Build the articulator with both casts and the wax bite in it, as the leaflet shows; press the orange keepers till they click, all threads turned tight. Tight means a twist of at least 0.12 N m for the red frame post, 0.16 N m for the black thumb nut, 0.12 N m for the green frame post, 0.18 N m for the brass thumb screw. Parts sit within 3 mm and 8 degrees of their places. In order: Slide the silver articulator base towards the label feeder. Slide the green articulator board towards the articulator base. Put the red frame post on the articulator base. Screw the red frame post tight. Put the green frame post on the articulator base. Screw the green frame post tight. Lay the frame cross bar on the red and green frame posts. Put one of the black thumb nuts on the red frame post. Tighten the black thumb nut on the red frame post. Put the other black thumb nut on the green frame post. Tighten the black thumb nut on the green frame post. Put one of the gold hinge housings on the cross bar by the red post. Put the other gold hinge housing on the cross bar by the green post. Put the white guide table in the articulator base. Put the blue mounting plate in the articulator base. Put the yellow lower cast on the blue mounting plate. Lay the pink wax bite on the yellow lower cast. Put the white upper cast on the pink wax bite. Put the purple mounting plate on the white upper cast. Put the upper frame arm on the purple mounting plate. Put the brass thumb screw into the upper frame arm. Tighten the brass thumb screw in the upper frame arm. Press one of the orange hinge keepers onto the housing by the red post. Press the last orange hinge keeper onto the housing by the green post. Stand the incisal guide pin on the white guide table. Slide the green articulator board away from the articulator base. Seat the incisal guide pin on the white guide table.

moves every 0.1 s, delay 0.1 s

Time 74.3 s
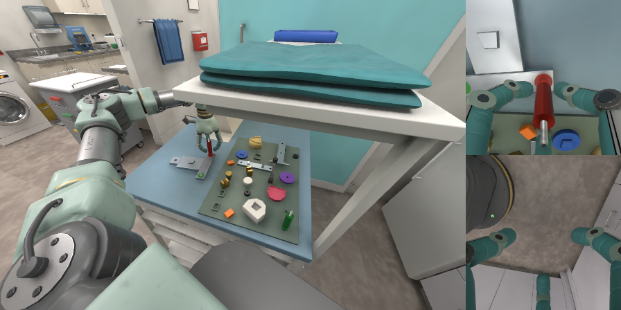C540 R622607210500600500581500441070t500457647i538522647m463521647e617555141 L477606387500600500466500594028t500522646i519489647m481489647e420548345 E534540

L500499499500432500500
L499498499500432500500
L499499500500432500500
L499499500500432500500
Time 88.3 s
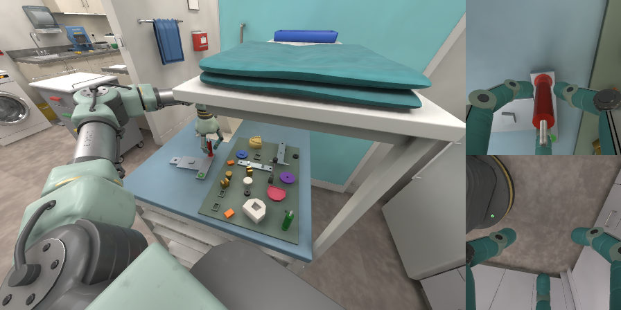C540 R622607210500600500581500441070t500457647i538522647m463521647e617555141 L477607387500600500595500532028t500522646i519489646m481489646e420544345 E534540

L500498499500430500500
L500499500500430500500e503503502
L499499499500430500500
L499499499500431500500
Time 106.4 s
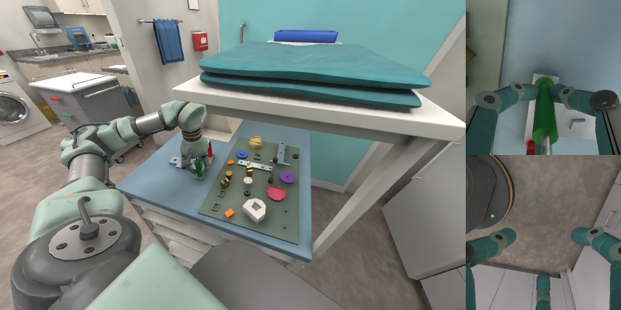C540 R622607211500600500581500441070t500457647i538522647m463521647e617555141 L470610356500600500410500456014t500517645i513493645m488494645e405567336 E534540

L499499499500563500500
L499500499500568500500
L498499500500570500500
L498499500500570500500
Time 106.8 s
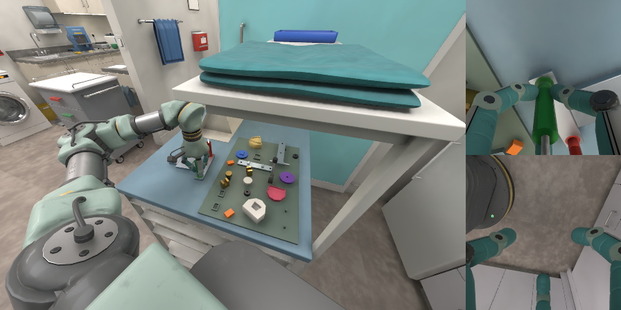C540 R622607211500600500581500441070t500457647i538522647m463521647e617555141 L470610356500600500403500523014t500517645i513493645m488494645e404565336 E534540

L498500500500570500500
L499500500500570499500
L499499501500570499500
L499499501500570500500
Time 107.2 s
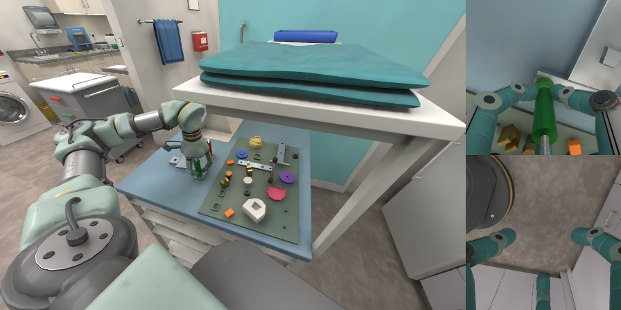C540 R622607211500600500581500441070t500457647i538522647m463521647e617555141 L470610356500600499450500586014t500517645i513493645m488494645e404563336 E534540

L499500501501570500500
L499500501501570500500
L500500501501571499500
L500499501500571500500
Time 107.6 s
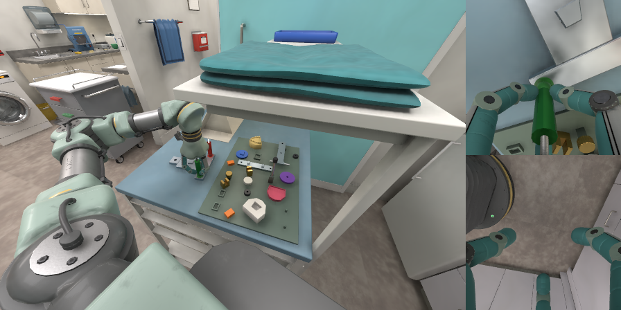C540 R623607211500600500581500441070t500457647i538522647m463521647e617555141 L470610356499600500528500596014t500517645i513493645m488493645e404561336 E534540

L500500501500571500500
L500500501500570500500
L500500501500570499500
L501500501500570499500
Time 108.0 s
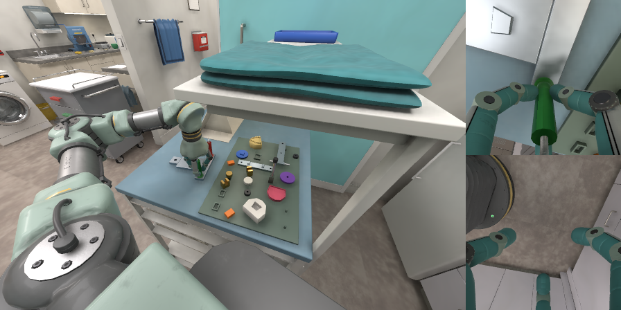C540 R623607211500600500581500441070t500457647i538522647m463521647e617555141 L470610356499600500589501546014t500516645i513492645m488493645e404560336 E534540

L501499500500570500500
L501500500501571500500
L501500500501571500500
L501500499500571499500
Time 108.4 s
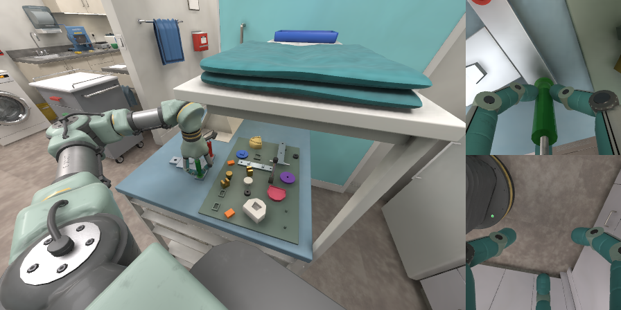C540 R623607211500600500581500441070t500457647i538522647m463521647e617555141 L470610356500600500594500467014t500516645i513492645m488493645e403559336 E534540

L501500499500570500500t501489495m511507493
L501500499500570500500
L501500498500570500500
L501500498500571500500t500492496i492508495m509505495
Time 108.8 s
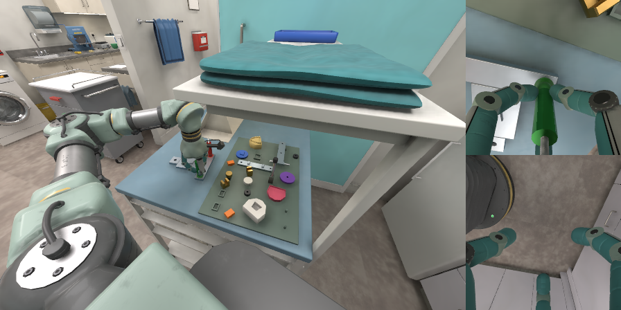C540 R623607211500600500581500441070t500457647i538522647m463521647e617555141 L470610356500600500541500409014t500516645i513492645m487493645e403558335 E534540

L501500498500571500500t500497499i497503499m503502499
L500500498500567500500t500501500i501500500m499500500
L500500498500548500500t500502500i502499500m499499500e502495500
L500500498500526500500t500503500i502500500m499499500
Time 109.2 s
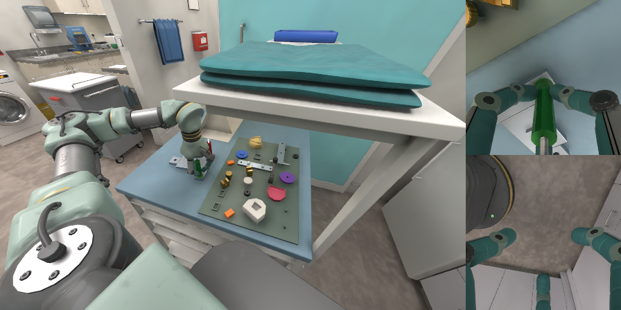C540 R622607211500600500581500441070t500457647i538522647m463521647e617555141 L470610356500600500464500407017t500517645i513491645m485493645e403557335 E534540

L500499499t500502500
Lt500501500i501500500
Lt500499500
hold
L500498499500488500500m501499499
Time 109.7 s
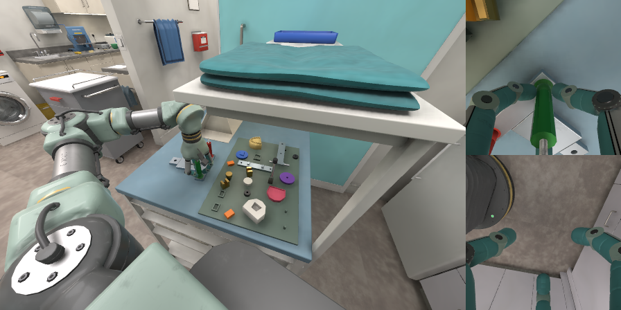C540 R623608211500600500581500441070t500457647i538522647m463521647e617555141 L470611356500600500451500413020t500519645i515491645m484492645e403556335 E534540

L500498499500466500500
L499499499500446500500
L499499499500434500500
L499499499500431500500
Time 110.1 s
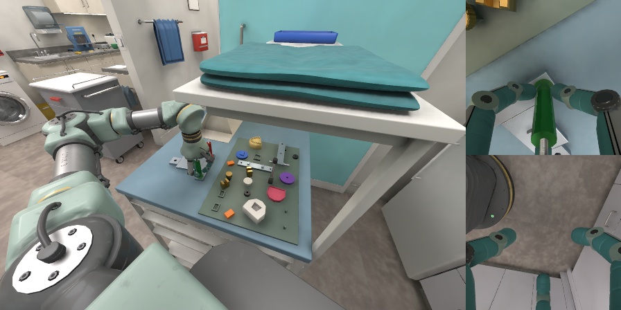C540 R622608211500600500581500441070t500457647i538522647m463521647e617555141 L470611356500600500479500402020t500518645i515491645m485491645e403557335 E534540

L499499499500430500500m501501500
L500498500500430500500m500501500
L500499499500429500500
L500499499500429500500m500501500
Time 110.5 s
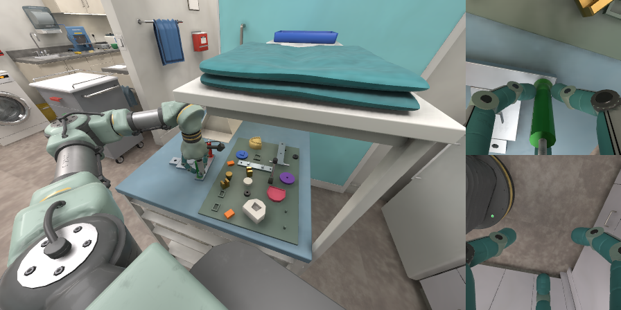C540 R622608211500600500581500441070t500457647i538522647m463521647e617555141 L470611356500600500556500417020t500518645i515491645m485491645e403558335 E534540

L499499499501429500500
L499498499501430500500
L499498499501430500500
L500499499500430499500e500501501
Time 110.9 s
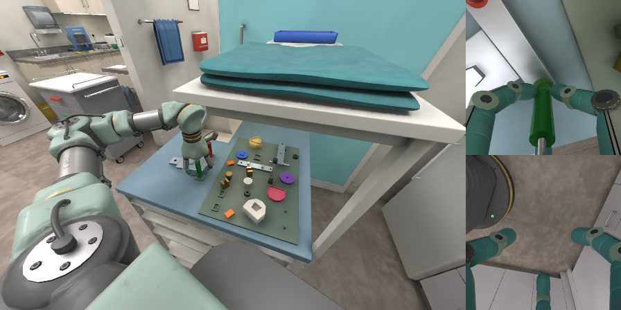C540 R622608211500600500581500441070t500457647i538522647m463521647e617555141 L470611356499600500599501484020t500518645i516491645m485492645e403560336 E534540

L499499499500430499500
L499499500500429499500
L499498500500429500500
L500499500500429500500t500501500i501499500m499499500
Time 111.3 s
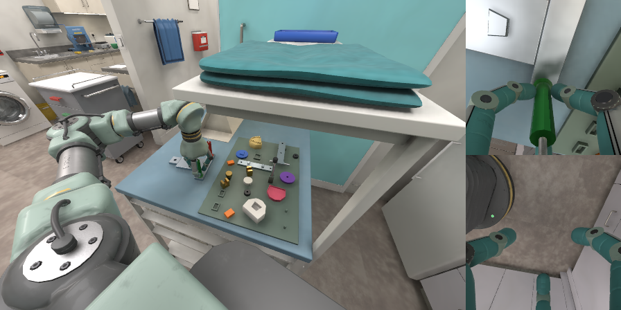C540 R622607210500600500581500441070t500457647i538522647m463521647e617555141 L470610356500600500580500560020t500518645i516491645m485492645e403560335 E534540

L500499499500430500500t500502501m498499501
L500499499500430500500i502499501
L499499499500430500500t500502501i502499501m498498501
L499499499500429500500i502499501m498498501
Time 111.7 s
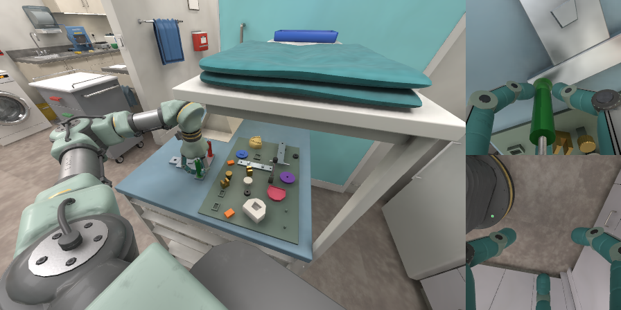C540 R622607211500600500581500441070t500457647i538522647m463521647e617555141 L470610356500600500511500599023t500520646i517490646m483491645e403561336 E534540

L499499499500429500500
L499498499500430500500t500501500
L499499499500430500500i501500500
L500499499500430500500m499500500
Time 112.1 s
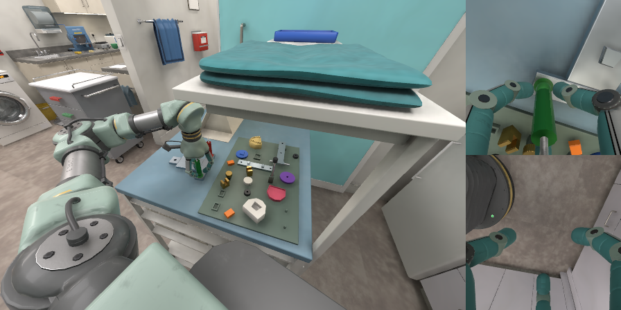C540 R622607211500600500581500441070t500457647i538522647m463521647e617555141 L470610356500600500435500576026t500521646i518489646m482489646e404563336 E534540

L500499500500430500500
L500499500500430500500t500496500i496502500m504502500
L499499499500429500500m504502500
L499499499500441500500t500496500i496502500m504502500
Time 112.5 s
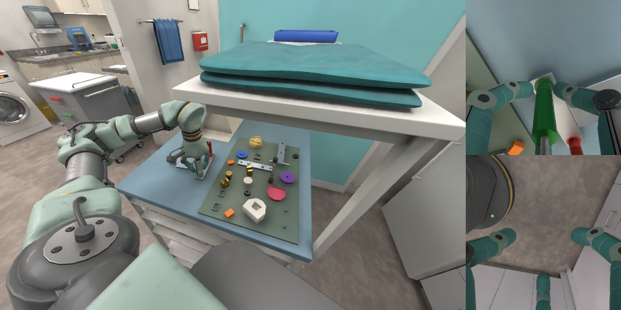C540 R622607211500600500581500441070t500457647i538522647m463521647e617555141 L470610356500600500400500505026t500521646i518490646m482490646e404566336 E534540

L499498499500463500500t500496500i496502500m504502500
Lt500499500i499501500m501501500
Lt500496498i495503497m505504497
Lt500493496i490505494m509506494
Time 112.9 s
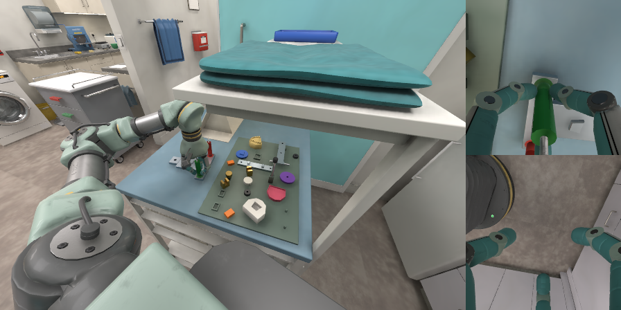C540 R622607211500600500581500441070t500457647i538522647m463521647e617555141 L470610356500600499411499454018t500517647i515492647m485491647e405568336 E534540

Lt500491496i489506494m511507494
L499499499501504499500i489506494
L499498499501522499500t500492496m510507494
L499498499500544500500m511507494
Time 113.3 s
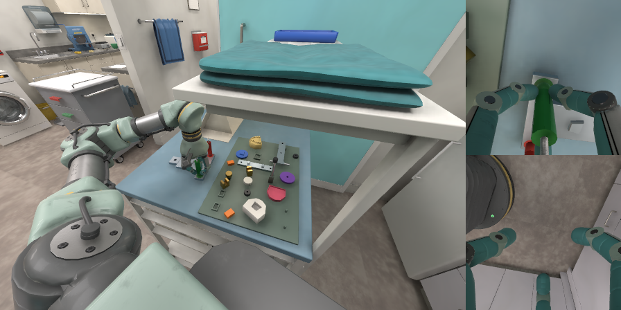C540 R622607210500600500581500441070t500457647i538522647m463521647e617555141 L470610356500600500411500455015t500516646i513492646m487492646e405568336 E534540

L500498499500560500500
L500499500500567500500t500492496i490507494
L499499499500568500500t500491496
L499498500500569500500
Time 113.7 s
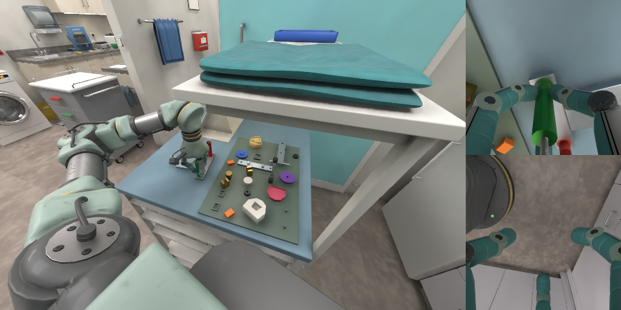C540 R622607211500600500581500441070t500457647i538522647m463521647e617555141 L470610356500600500401500510015t500516646i512492645m486493646e404566336 E534540

L500498499500569500500
L500499500500569500500
L500499500501569500500
L500498499501570500500
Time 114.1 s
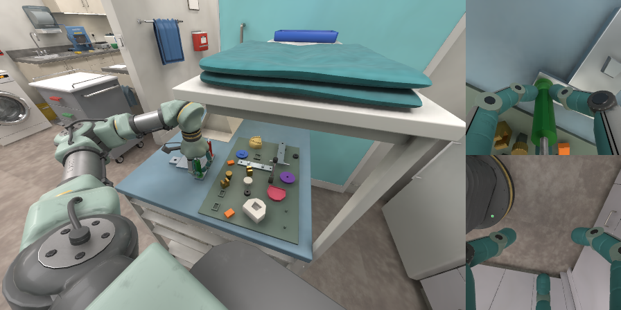C540 R623607211500600500581500441070t500457647i538522647m463521647e617555141 L470610356500600499438500578015t500516646i513492645m486493646e404564336 E534540

L500498499500570500500
L500499499500570500500i490508494m512505493
L499499499500569500500
L499498499500569500500
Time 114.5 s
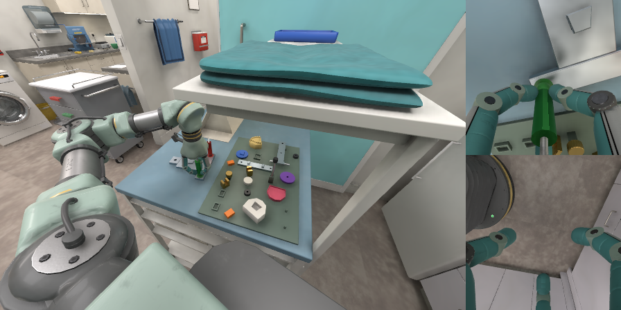C540 R623607211500600500581500441070t500457647i538522647m463521647e617555141 L470610356500600500514500599015t500516646i513492645m486493646e404562336 E534540

L499498499500569500500
L500499499500569500500
L500499499500569500500
L500498499500569500500
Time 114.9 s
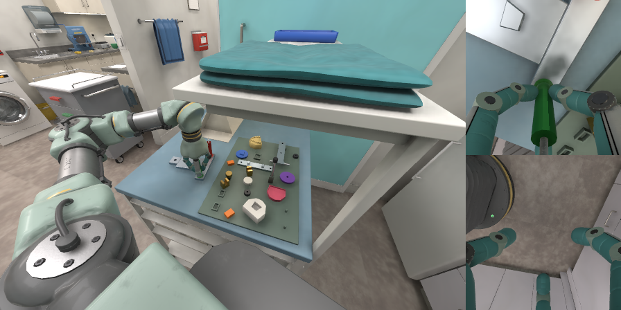C540 R622607211500600500581500441070t500457647i538522647m463521647e617555141 L470610356500600500580500559015t500516646i513492645m486493645e403560335 E534540

L500498499500569500500
L500498499500569500500
L499499499500569500500e499493500
L499499499500570500500
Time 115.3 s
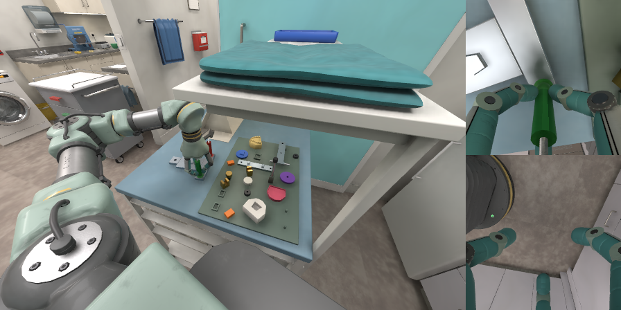C540 R622607210500600500581500441070t500457647i538522647m463521647e617555141 L470610356500600500599500484015t500516646i513492645m486492645e403559335 E534540

L499498498500570500500
L499499498500569500500
L499499499500569500500
L499499499500569500500t500494497i493507496m509504496
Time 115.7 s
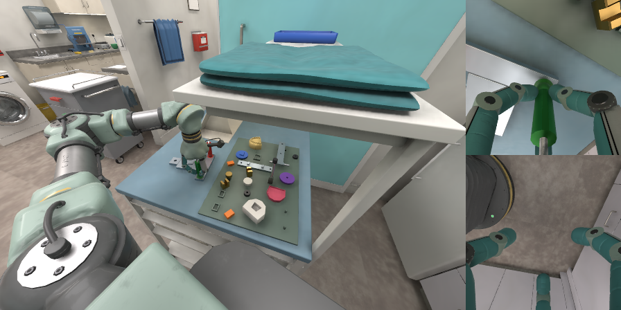C540 R622608211500600500581500441070t500457647i538522647m463521647e617555141 L470611356500600500557500418015t500516646i513492646m487492645e403558335 E534540

L499499499500569500500t500498499i497502499m503501499
L499498499500566500500t500501500i501500500m499500500
L499499499500547500500t500502500i502499500m498499500
L500499499500526500500t500503500i503499500m497498500
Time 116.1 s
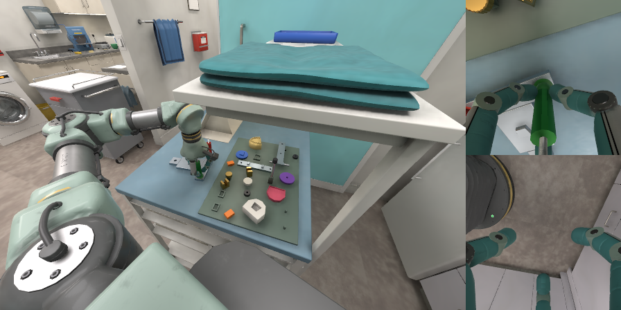C540 R622608211500600500581500441070t500457647i538522647m463521647e617555141 L470611356500600500482500402017t500516646i514491646m486492646e403557335 E534540

Lt500503500
Lm499499500
Lt500502500i502499500m499499500
Li502499500m498499500
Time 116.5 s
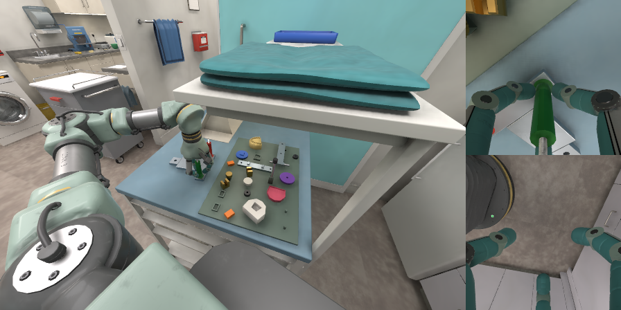C540 R622608211500600500581500441070t500457647i538522647m463521647e617555141 L470611356500600500460500408023t500520646i516490646m483491646e403557335 E534540

L499499499500488500500t500502501m498499501
L499499499500467500500i502499501
L499499499500447500500
L499499500500436500500i501500500
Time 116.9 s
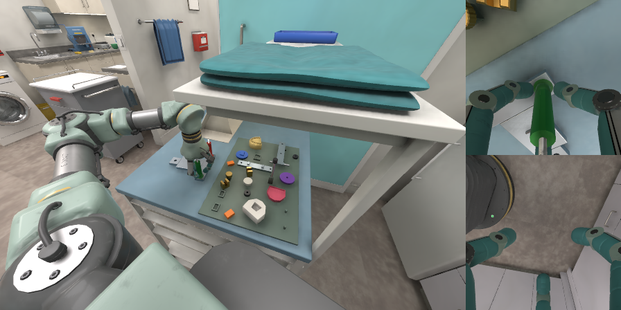C540 R622608211500600500581500441070t500457647i538522647m463521647e617555141 L470611356500600500479500402028t500522647i518489647m481489647e403557335 E534540

L499499500500433500500
L499499500500432500500
L500499499500432500500
L500499499500432500500
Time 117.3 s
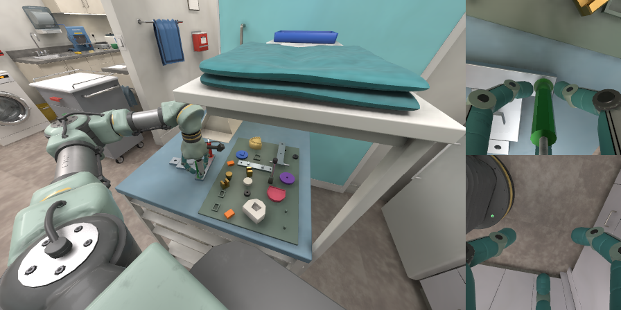C540 R622608211500600500581500441070t500457647i538522647m463521647e617555141 L470611356500600500553500415028t500522647i519489646m481489647e403558335 E534540

Re500500501 L500498499501432500500e501500501
L499498499500432500500
L499498499500432500500
L499499499500432500500
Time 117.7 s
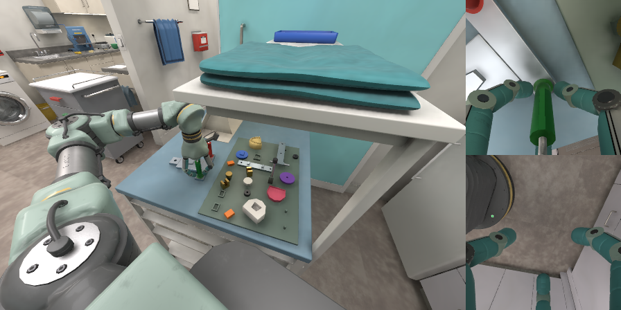C540 R622608211500600500581500441070t500457647i538522647m463521647e617555141 L470611356500600500598500478028t500522647i519489646m481489647e403559336 E534540

L499499499500431500500
L499499500500431500500
L499499500500432500500
L500499499500432500500
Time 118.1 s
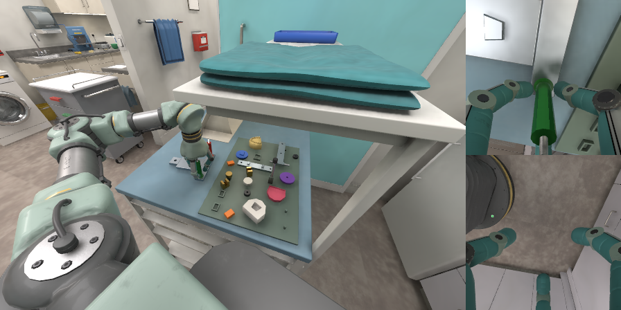C540 R622608211500600500581500441070t500457647i538522647m463521647e617555141 L470611356500600500584500554028t500522647i519489646m481489647e403560336 E534540

L500499499500432500500
L500499499500432500500
L499499499501432500500
L499499499500432500500
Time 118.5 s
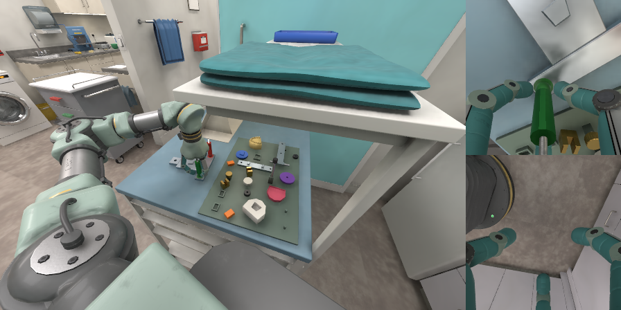C540 R622608211500600500581500441070t500457647i538522647m463521647e617555141 L470611356500600500521500598028t500522647i519489646m481489647e403562336 E534540

L499499499500432500500
L500499500500432500500
L500499500500431500500
L500499499500431500500
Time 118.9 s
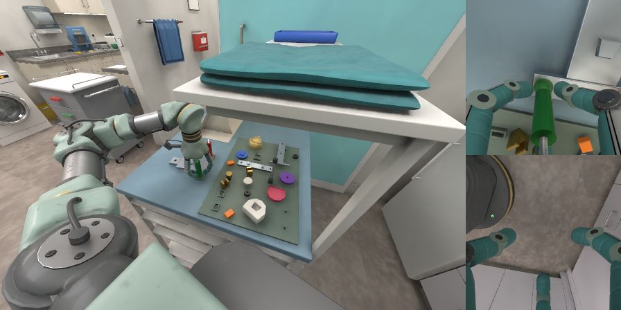C540 R622608211500600500581500441070t500457647i538522647m463521647e617555141 L470611356500600500446500584028t500522647i519489646m481489647e404564336 E534540

L499499499500432500500e502505501
L499499499500432500500
L499499499500432500500t500495500i496502500m505502500
L499499499500432500500
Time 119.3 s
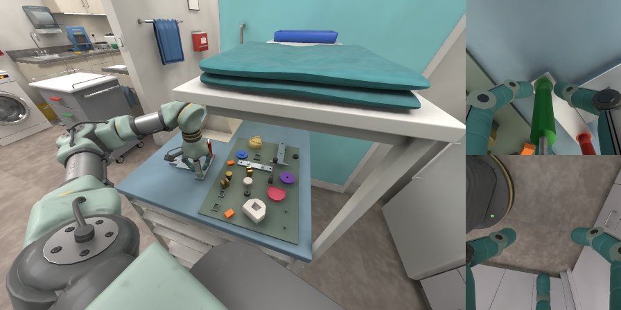C540 R622608211500600500581500441070t500457647i538522647m463521647e617555141 L470610356500600500402500520028t500522647i519489646m481489647e404565336 E534540

L499499499500444500500t500495500i496502500m505503500
L499499499500464500500t500495500i496502500m504503500
Lt500499500i499501500m502501499
Lt500496497i495503497m506504496
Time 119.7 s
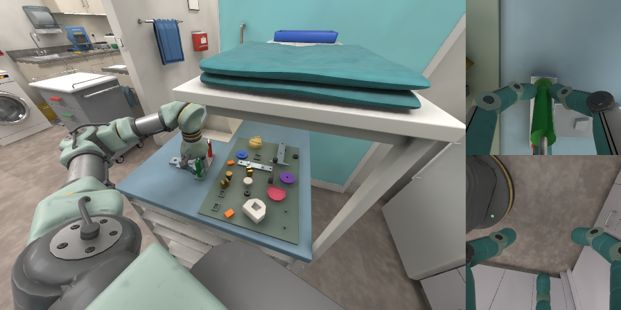C540 R622607211500600500581500441070t500457647i538522647m463521647e617555141 L470610356500600500407500462017t500516647i515491647m486491647e405567336 E534540

Lt500493496i491505495m510507494
hold
L500498499500504500500m508506495
L500498499500523500500
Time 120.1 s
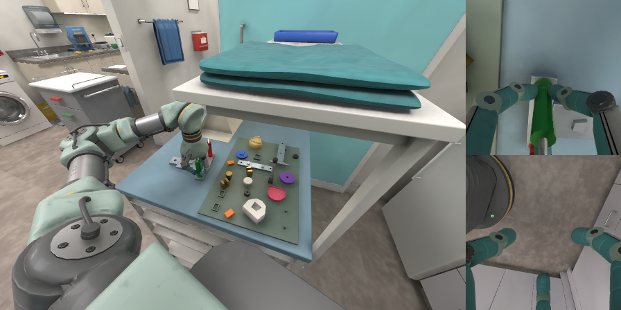C540 R622607211500600500581500441070t500457647i538522647m463521647e617555141 L470611356500600500408500461015t500515646i514492646m487492646e405568336 E534540

L500498499500544500500
L499498499500560500500i493504496
L499498499500567500500
L499498499500568500500t500493497i492505496m511505495
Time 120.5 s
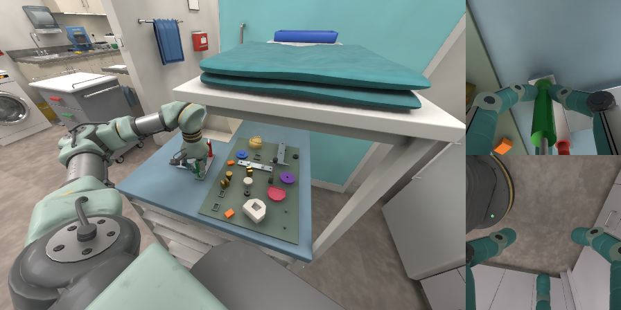C540 R622607211500600500581500441070t500457647i538522647m463521647e617555141 L470611356500600500400500508015t500515646i513492645m486493646e404566336 E534540

L499498500500569499500t500492496i492506495m513506494
L500498499500569499500t500491496i490507494m514506493
L500499499500569500500
L500498499500569500500i490507494
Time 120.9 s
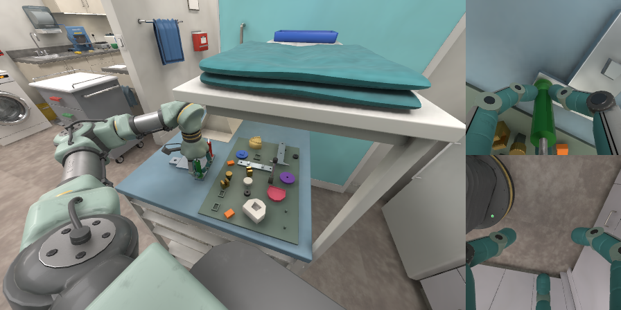C540 R622607210500600500581500441070t500457647i538522647m463521647e617555141 L470611356500600500436500577014t500515646i513492645m486493646e404564336 E534540

L500498499500569500500
L499498499500570500500
L499498499500570500500
L499498499500569500500
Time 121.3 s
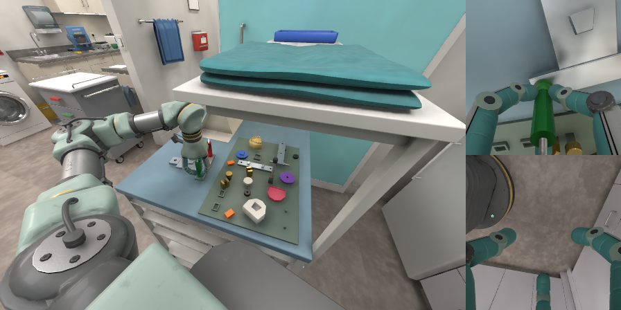C540 R622607210500600500581500441070t500457647i538522647m463521647e617555141 L470611356500600500511500599014t500515646i513492645m487493646e404562336 E534540

L499499499500569500500
L499498499500569500500
L499498499500569500500
L499498499500569500500
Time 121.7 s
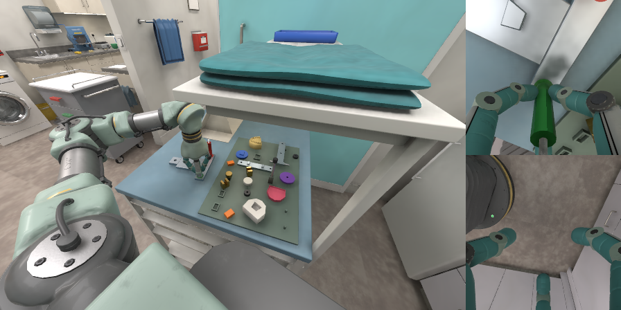C540 R622608211500600500581500441070t500457647i538522647m463521647e617555141 L470611356500600500579500561014t500515646i513492645m487493646e403561336 E534540

L499498499500569500500
L499499499500569500500
L500499499500569500500
L500498499500570500500
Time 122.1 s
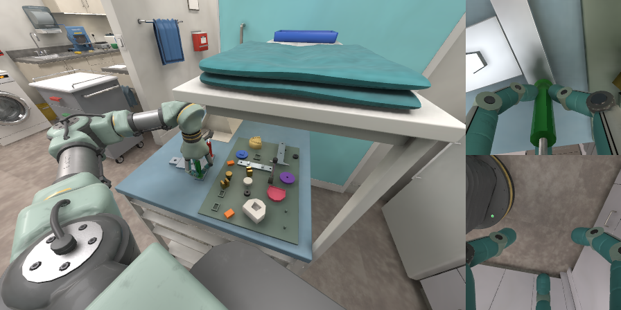C540 R622608210500600500581500441070t500457647i538522647m463521647e617555141 L470611356500600500599500487014t500515646i513492645m487493646e403559335 E534540

L499498499500570500500
L499498499500570500500
L499499499500569500500
L500499499500569500500
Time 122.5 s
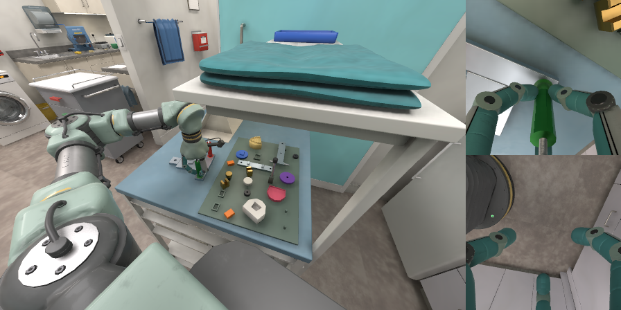C540 R622608210500600500581500441070t500457647i538522647m463521647e617555141 L470611356500600500559500419014t500515646i513492645m487493646e403558335 E534540

L499499499500569500500t500493497i492506496m510505495
Re500500501 L499498499500569500500t500498499i497502499m503502499e500493500
L499499499500566500500t500501500i501500500m499500500
L500499499500547500500t500502500i502499500m498499500
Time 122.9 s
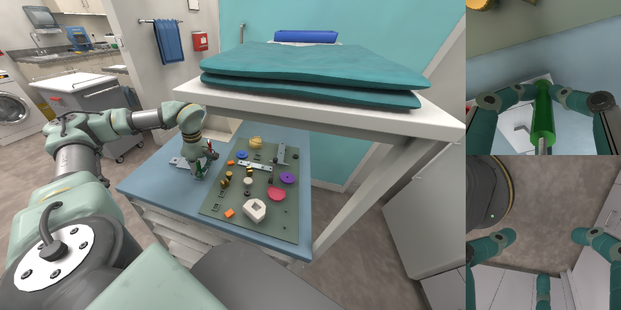C540 R622608211500600500581500441070t500457647i538522647m463521647e617555141 L470611356500600500483500401016t500516646i514492646m486492647e403557335 E534540

Lt500503500i503499500m498498500
L500499500500509500500t500504500i503499500m497498500
hold
Lm498498500
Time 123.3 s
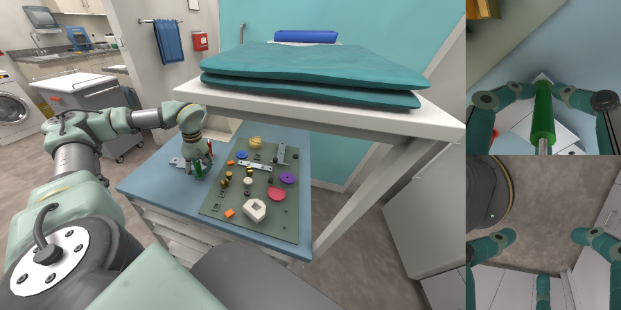C540 R623607211500600500581500441070t500457647i538522647m463521647e617555141 L470611356500600500453500412023t500520646i517490646m483491647e403556335 E534540

Lt500501500i501499500
L499498499500488500500t500501500i502499500m499499500
L499499499500467500500t500501500
L499499499500447500500
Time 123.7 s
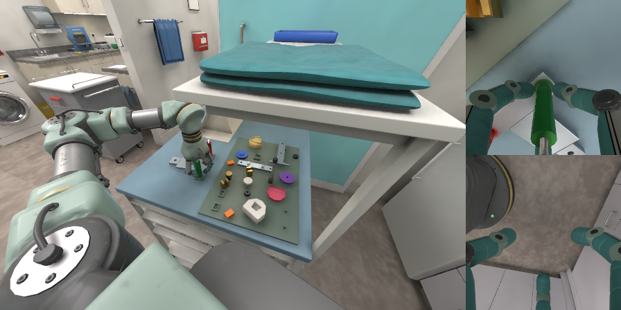C540 R622608211500600500581500441070t500457647i538522647m463521647e617555141 L470611356500600500459500409026t500521646i518489646m481489647e403556335 E534540

L499499499500436500500
L499499499500433500500
L499499499500432500500
L500499499500432499500
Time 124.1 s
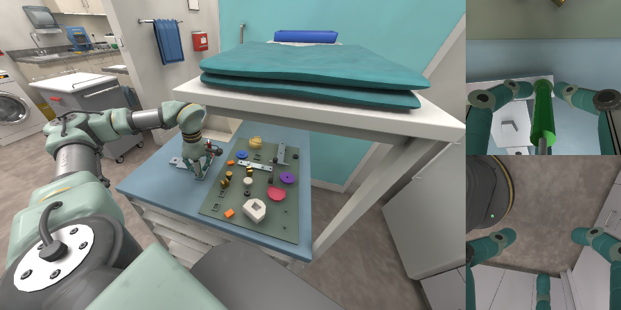C540 R622608211500600500581500441070t500457647i538522647m463521647e617555141 L470611356500600500528500404027t500522646i519489646m481489647e403557335 E534540

L500498499500432499500
L499499499500432500500
L499499499500432500500
L499499500500432500500
